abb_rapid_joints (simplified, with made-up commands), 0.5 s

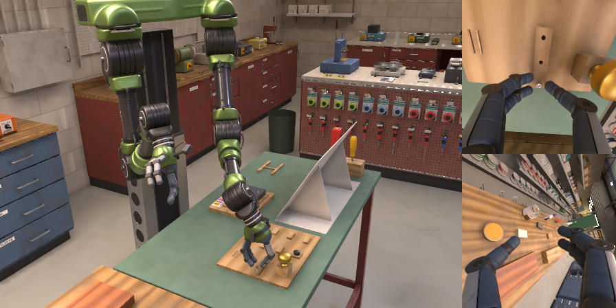R joints 15 -1 142 0 -108 41, 500 -397 1259, 69 -62 -38, 0 -52 85, 60, tips 0 -39 145, 12 38 146, -12 38 146. L joints -39 28 53 -37 -61 -113, 569 -105 909, 0 0 -100, 97 26 0, 18, tips 0 18 145, 12 -17 147, -12 -17 146. Torso joints 796. Base. Camera 1337 -963 1760, -66 65 -38, 71 71 -3
T_ROB_R: MoveAbsJ [15.5,-1.4,142.5,0.4,-107.8,40.9], v10, fine, tool0;
T_ROB_R: g_MoveTo 60.2;
T_ROB_R: Set_thumb [0.0,-39.5,145.3];
T_ROB_R: Set_index [11.5,37.7,146.2];
T_ROB_R: Set_middle [-11.5,38.0,146.3];
T_ROB_L: MoveAbsJ [-39.4,28.2,52.7,-36.8,-60.7,-112.9], v10, fine, tool0;
T_ROB_L: g_MoveTo 17.7;
T_ROB_L: Set_thumb [0.0,17.8,145.0];
T_ROB_L: Set_index [11.5,-17.1,146.6];
T_ROB_L: Set_middle [-11.5,-16.9,146.1];
Set_torso [795.6];
Set_base [0.0,0.0,0.0];

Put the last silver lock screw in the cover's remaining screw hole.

T_ROB_R: g_MoveTo 60.5;
T_ROB_R: Set_thumb [0.0,-40.0,145.3];
T_ROB_R: Set_index [11.5,37.9,146.1];
T_ROB_R: Set_middle [-11.5,38.8,146.8];
T_ROB_L: MoveAbsJ [-39.4,28.8,50.0,-37.6,-59.0,-111.4], v30, fine, tool0;
T_ROB_L: g_MoveTo 14.3;
T_ROB_L: Set_thumb [0.0,15.3,145.0];
T_ROB_L: Set_index [11.5,-17.0,146.9];
T_ROB_L: Set_middle [-11.5,-14.5,146.1];
